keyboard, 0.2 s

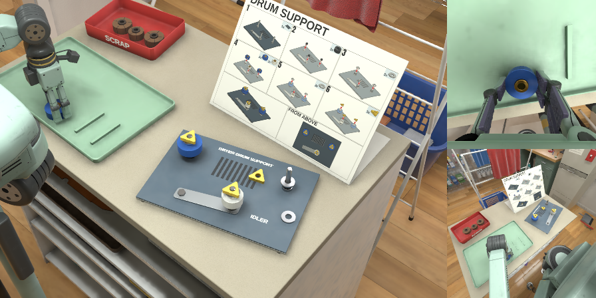R -417 954 1038, 0 100 0, 58 0 -81, 53. Base. Camera 980, 0 73 68, 100 0 0

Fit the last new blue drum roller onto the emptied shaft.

> d2 r12 x9
